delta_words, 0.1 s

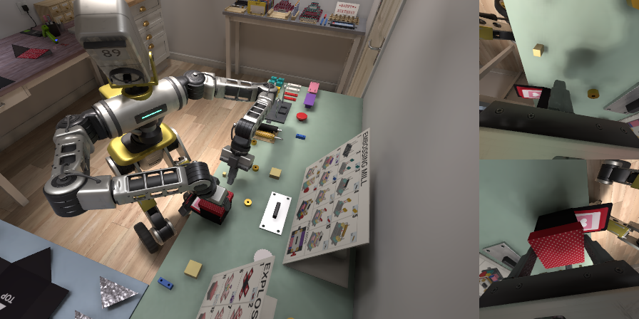R -66 693 468, 14 95 28, -90 0 44, 86. L -16 729 583, -23 91 -34, 90 6 -44, 0. Base. Camera 774, 2 72 69, 100 -2 0

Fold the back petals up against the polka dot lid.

R down 1 tipaway 0 close 2 L left 30 up 1 away 14 tipaway 3 ccw 1 tipright 9 open 1 B500500500
